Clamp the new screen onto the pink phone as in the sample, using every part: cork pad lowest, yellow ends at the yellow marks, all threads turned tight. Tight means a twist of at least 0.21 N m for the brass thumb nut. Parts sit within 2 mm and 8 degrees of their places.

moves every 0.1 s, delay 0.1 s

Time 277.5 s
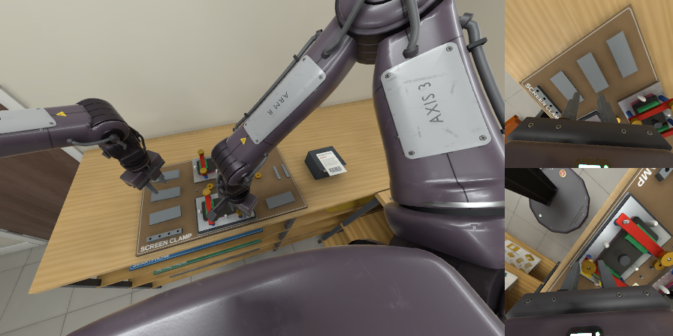C553 R490637303500600500410500543034e539510311 L420628322500600500536500593034e390524262

hold
hold
hold
hold
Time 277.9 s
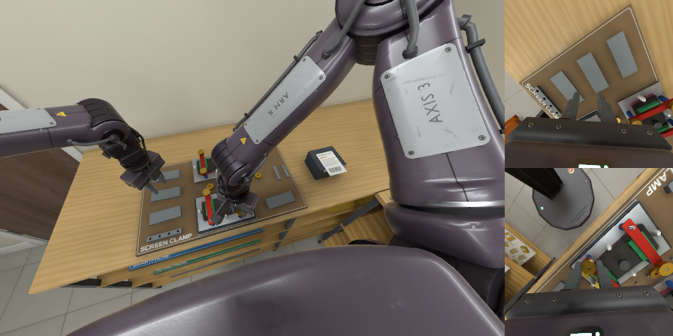C553 R490637303500600500409500540027e538510311 L419628322500600500536500593034e390524262

hold
R501499499500517500500
R501499499500536500500
R501499499500548500500
R501499499500554500500
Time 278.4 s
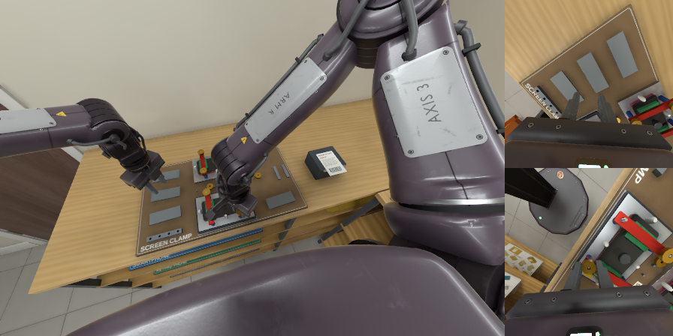C553 R490637303500600500429500570027e541514314 L420628322500600500536500593034e390524262

R501499499500557500500
R501499499500558501500e509515508
R501499499500559501500
R501499499500559500500
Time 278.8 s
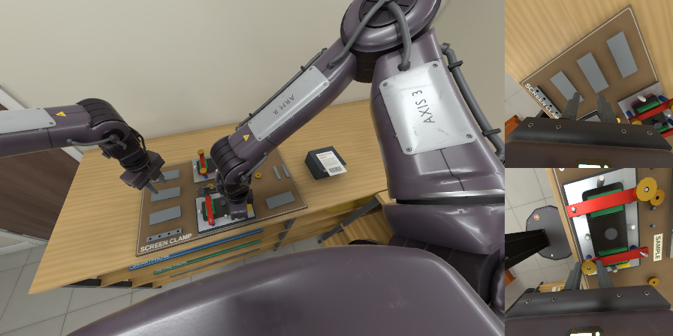C553 R490637303500600500520500598027e546520318 L420628322500600500536500593034e390524262

R501499499500558500500
R501500498500558500500e506514505
R501500498500558500500
R501500498500558500500
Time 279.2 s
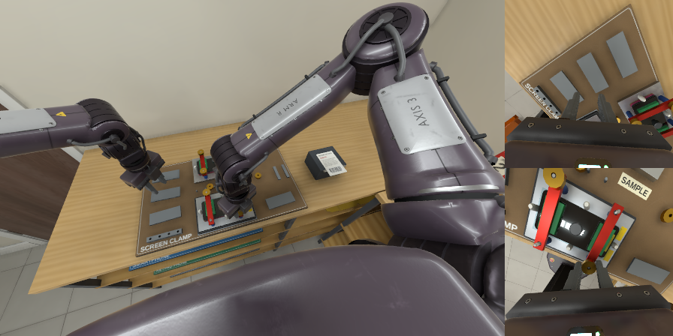C553 R490637303500600500583500555027e549527320 L419628322500600500536500593034e390524262

R501500498500559500500e506514505
R501500498500559500500
R500500498500558500500
R500500498500558500500e506513504
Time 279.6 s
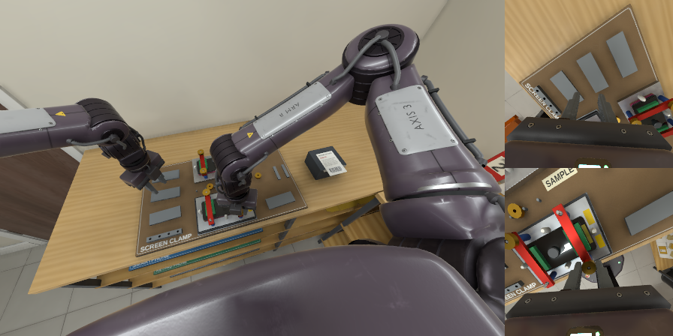C553 R490637303500600500595500469027e552533322 L419628322500600500536500593034e390524262

R500500498500558501500
R500500498500558501500
R500500498500559501500e505511502
R500500499500559500500
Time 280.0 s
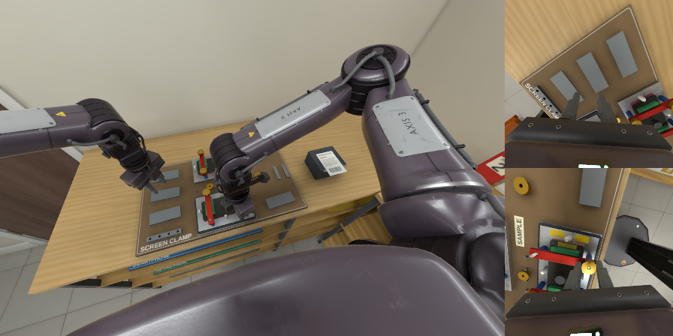C553 R490637303500600500535500406027e554539323 L419628322500600500536500593034e390524262

R500500499500558500500e501504501
R500500499500557501500e501500500
R500500499500550501500
R500500499500541500510
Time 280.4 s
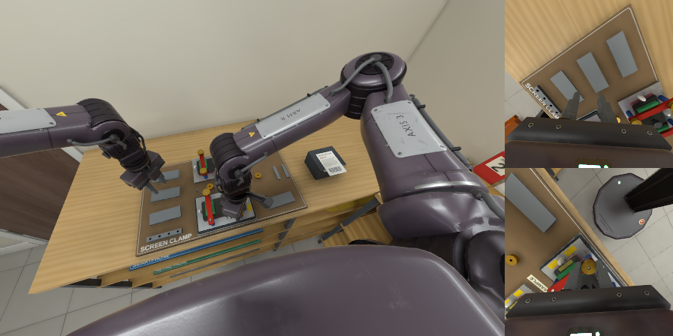C553 R490637303500600500450500413027e554541324 L419628322500600500536500593034e390524262

R500500499500524500508
Re500499500
hold
hold
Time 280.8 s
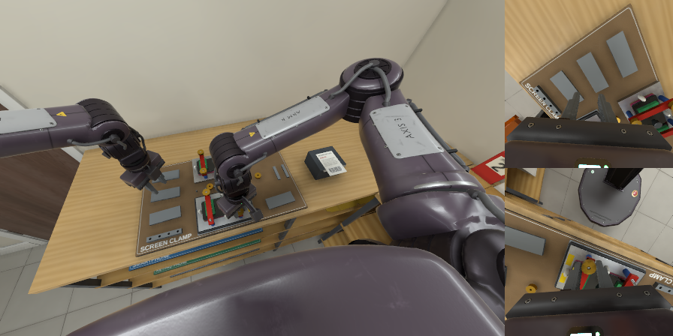C553 R490637303500600500427500431035e554541324 L419628322500600500536500593034e390524262

hold
hold
hold
R501499499500483500500
R501499499500465500500
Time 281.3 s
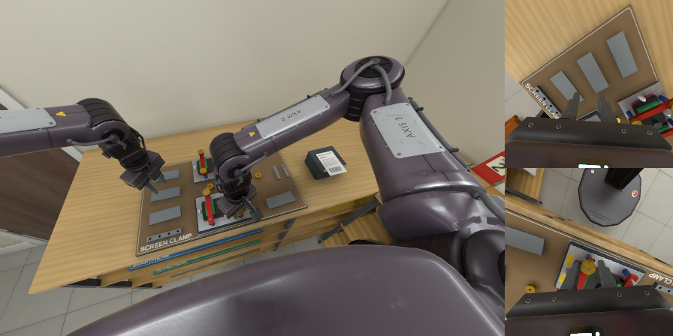C553 R490637303500600500435500424035e554541324 L419628322500600500536500593034e390524262

R501499499500453500500e498490499
R501499499500446500500
R501500499500442500500e496487498
R501500499500442500500
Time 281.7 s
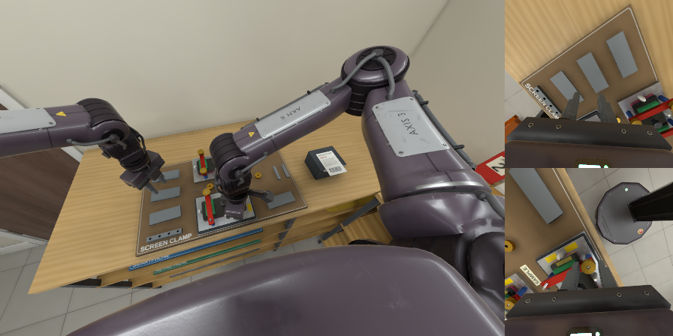C553 R490637303500600500509500400035e553536323 L419628322500600500536500593034e390524262

R501499499500442500500
R501499499499441500500e495486497
R501499500500441500500
R501499500500442500500
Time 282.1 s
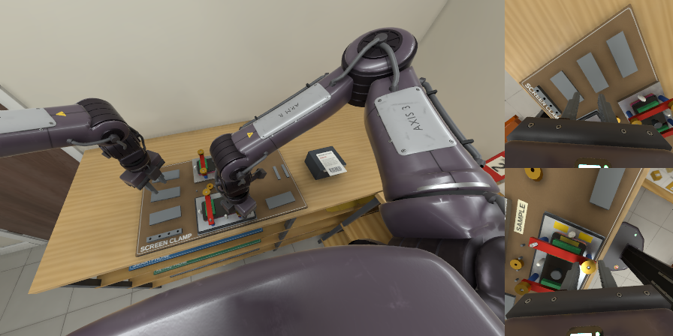C553 R490637303500600500584500446035e550530321 L419628322500600500536500593034e390524262

R502500498500442500500e493486495
R501500499500442501500
R501499500500442500500
R501499500500442500500e491485494
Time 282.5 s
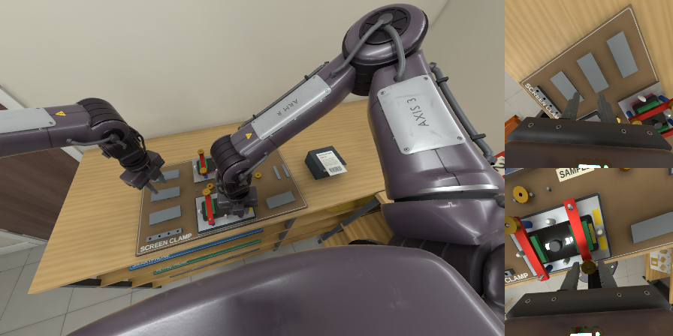C553 R490637303501600500595499531035e547524319 L419628322500600500536500593034e390524262

R501499499500442500500
R501499499500441500500
R501499499500441501500e492486492
R501500499500442501500
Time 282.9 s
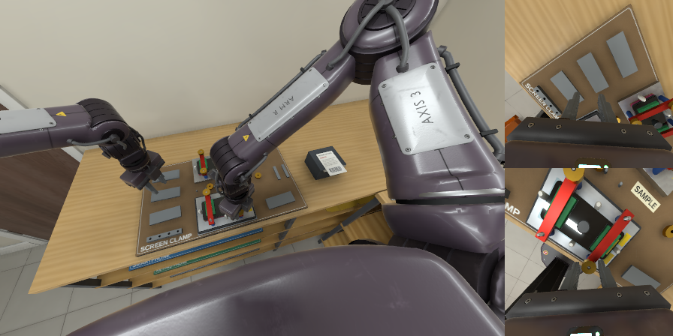C553 R490637303500600500534500594035e543517316 L419628322500600500536500593034e390524262

R501500499500442500500
R501499499500442500500e489487490
R501499500500442500500
R501499500500443500500e496495496
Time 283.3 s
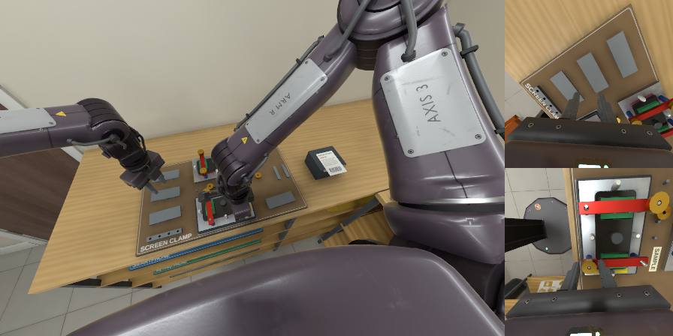C553 R490637303500600500448500585035e539511312 L419628322500600500536500593034e390524262

R501499499500450500500
R501500499500460500466e499500500
R501500499500477500500
R501499499500492500500
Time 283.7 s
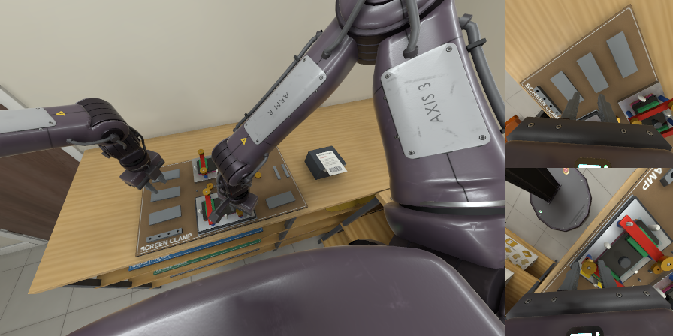C553 R490637303500600500409500542034e538510311 L419628322500600500536500593034e390524262

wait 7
R502499499
hold
hold
R502499499500517500500
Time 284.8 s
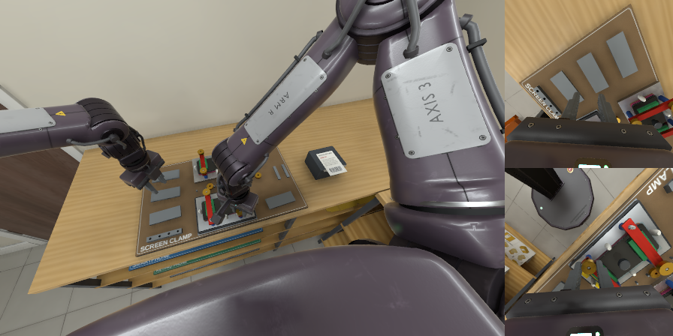C553 R490637303500600500409500541027e538510311 L420628322500600500536500593034e390523262

R502499499500535500500
R502499499500547500500
R502499499500555500500
R502499499500558500500
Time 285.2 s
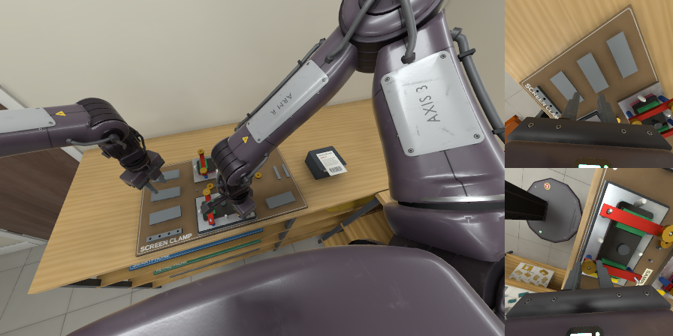C553 R490637303500600500454500589027e543515315 L420628322500600500536500593034e390523262

R502499499500558500500
R502499499500558501500e510514508
R502499499500558501500
R502499499500558500500
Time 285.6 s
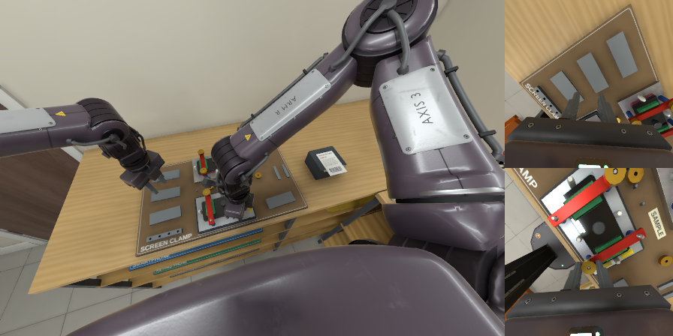C553 R490637303500600500541500591027e547522319 L420628322500600500536500593034e390524262

R502499499500559500500e506514505
R502499499500559500500
R502499499499558500500
R502499499499558500500e508514505
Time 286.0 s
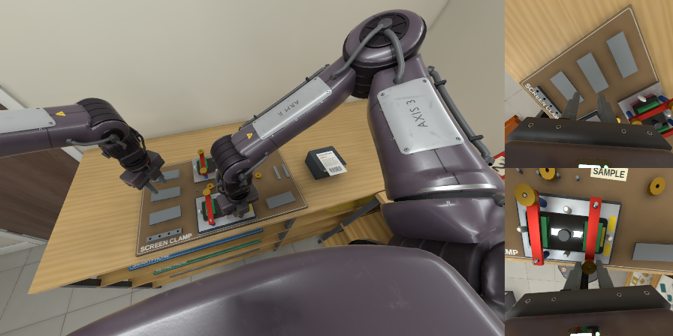C553 R490637303500600500599500514027e551529321 L420628322500600500536500593034e390524262

R502499499500559500500
R502499499500559500500
R502499499500558500500e506513503
R502499499500558500500
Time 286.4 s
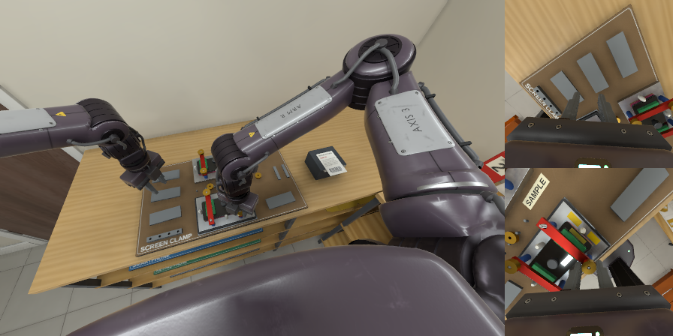C553 R490637303500600500580500439027e553535322 L420628322500600500536500593034e390524262

R502499499500559500500e504512502
R502499499500558500500
R502499499500558500500
R502499499500559500500e500502500
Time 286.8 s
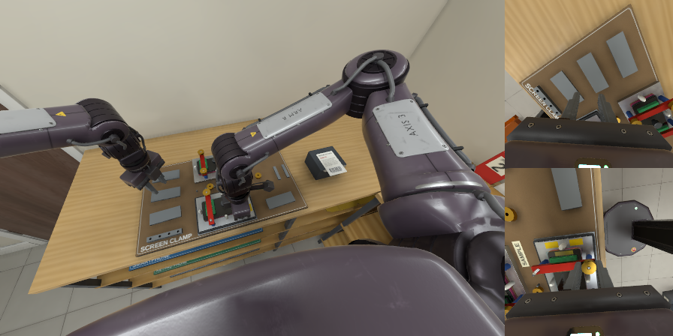C553 R490638303500600500502500400026e555541324 L420628322500600500536500593034e390524262

R501500499500557500500e499496500
R501500499500550500500
R501500499500541500510
R501500500500525500509
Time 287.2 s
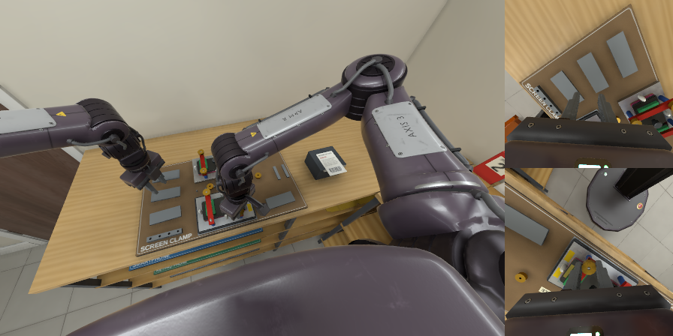C553 R490638303500600500434500425027e555542324 L419628322500600500536500593034e390524262

hold
hold
R501499499
hold
hold
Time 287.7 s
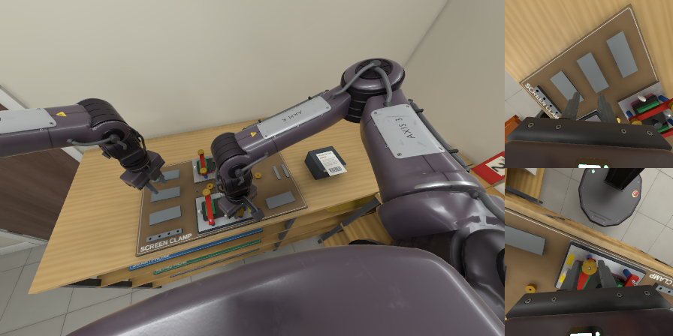C553 R490637303500600500428500431035e555542324 L419628322500600500536500593034e390524262

hold
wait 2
R501500499500492500500e500496500
R501500499500482500500
R500499499500465500500
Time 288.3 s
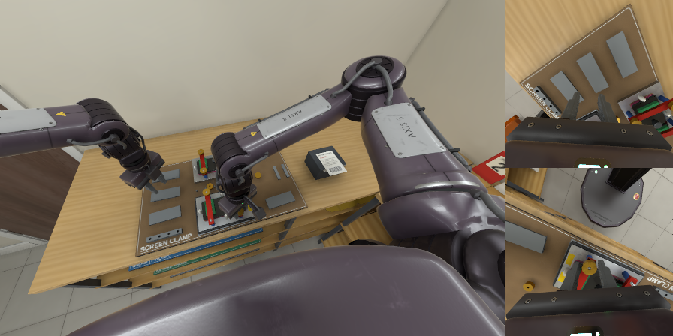C553 R490637303500600500444500417035e555541324 L419628322500600500536500593034e390524262

R500499499500450500500e497489499
R501499499500443500500
R500499499500444500500e495487498
R501500499500459500500
